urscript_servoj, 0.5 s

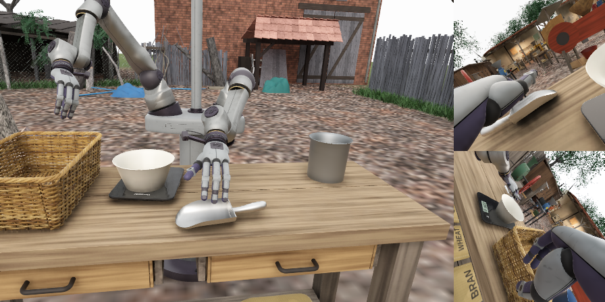R joints 24 20 118 -82 -20 14, 561 -391 917, 35 -12 -93, 77 60 21, 32, tips 17 27 137, 25 76 138, 5 76 138, -14 77 133. L joints -6 81 48 -128 18 122, 855 61 780, 41 -8 -91, -91 -9 -40, 4, tips 71 -105 88, 30 -128 132, 5 -124 137, -18 -124 132. Camera 1569 58 1139, -95 6 -32, 5 100 4
servoj([0.4205, 0.3525, 2.0596, -1.4228, -0.3469, 0.2416]) # right
rq_move(177) # right
set_thumb([0.017, 0.027, 0.137]) # right
set_index([0.025, 0.076, 0.138]) # right
set_middle([0.005, 0.076, 0.138]) # right
set_ring([-0.014, 0.077, 0.133]) # right
servoj([-0.0994, 1.4176, 0.8442, -2.2399, 0.3144, 2.1220]) # left
rq_move(245) # left
set_thumb([0.071, -0.105, 0.088]) # left
set_index([0.030, -0.128, 0.132]) # left
set_middle([0.005, -0.124, 0.137]) # left
set_ring([-0.018, -0.124, 0.132]) # left

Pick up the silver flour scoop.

servoj([0.4209, 0.3526, 2.0594, -1.4237, -0.3473, 0.2425]) # right
rq_move(176) # right
set_middle([0.005, 0.077, 0.138]) # right
servoj([-0.0861, 1.5437, 0.6921, -2.1996, 0.3025, 2.0733]) # left
set_index([0.029, -0.127, 0.132]) # left
set_middle([0.005, -0.123, 0.137]) # left
